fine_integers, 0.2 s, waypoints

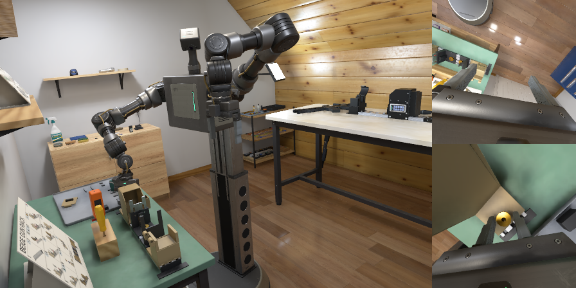R 476 -85 898, 18 19 -97, 72 -69 0, 38. L 353 513 1282, 0 0 -100, 0 100 0, 110. Base. Camera 995 1217 1527, -62 -73 -27, -74 67 -9
47616,-8457,89761,-27761,-11846,-3650,3794,35298,51291,128174,-1,-31414,4,11000,0,0,0

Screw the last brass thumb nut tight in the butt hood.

47626,-8459,89743,-27823,-11729,-3655,4901,35303,51313,128162,-6,-31416,3,11000,-2,-1,-3
